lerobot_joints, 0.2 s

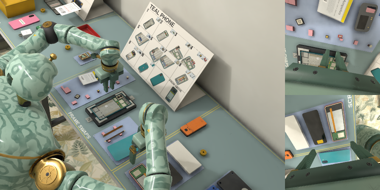R joints 139 65 -95 120 -114 126 -78, 468 -294 101, 0 1 -100, -100 1 0, 110. L joints 120 23 -85 94 -123 120 -60, 563 71 54, 1 -1 -100, 100 -2 1, 20. Torso joints 117. Base. Camera -48 -757 1145, 48 48 -74, 78 -62 10
{"right_j1.pos": 139.3, "right_j2.pos": 65.4, "right_j3.pos": -95.3, "right_j4.pos": 120.0, "right_j5.pos": -114.1, "right_j6.pos": 126.3, "right_j7.pos": -78.1, "right_grip.pos": 100, "left_j1.pos": 120.0, "left_j2.pos": 22.6, "left_j3.pos": -84.9, "left_j4.pos": 93.6, "left_j5.pos": -122.7, "left_j6.pos": 120.2, "left_j7.pos": -60.2, "left_grip.pos": 18, "t1.pos": 116.7, "forward.pos": 0.0, "left.pos": 0.0, "turn_left.pos": 0.0}

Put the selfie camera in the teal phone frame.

{"right_j1.pos": 139.2, "right_j2.pos": 65.4, "right_j3.pos": -95.4, "right_j4.pos": 120.0, "right_j5.pos": -114.1, "right_j6.pos": 126.3, "right_j7.pos": -78.1, "right_grip.pos": 100, "left_j1.pos": 119.2, "left_j2.pos": 29.3, "left_j3.pos": -84.6, "left_j4.pos": 101.3, "left_j5.pos": -121.9, "left_j6.pos": 120.2, "left_j7.pos": -59.1, "left_grip.pos": 18, "t1.pos": 116.7, "forward.pos": 0.1, "left.pos": -0.1, "turn_left.pos": 0.0}
